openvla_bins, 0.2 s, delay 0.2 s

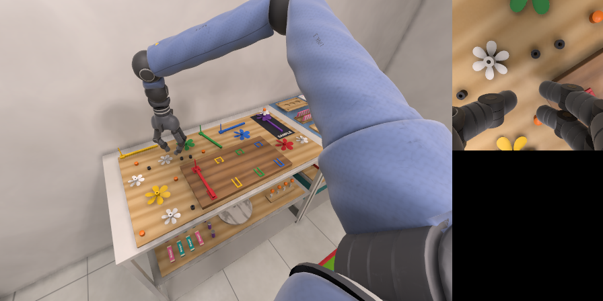R -238 -9 826, 1 75 66, 99 8 -11, 22, tips 0 -23 176, 15 22 178, -15 21 178. Base. Head -28 41. Camera 659, 0 -75 -66

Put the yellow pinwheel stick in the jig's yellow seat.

91 121 145 129 160 155 38 128 128 128 128 128 128 128 128 128 128 128 128 128 128
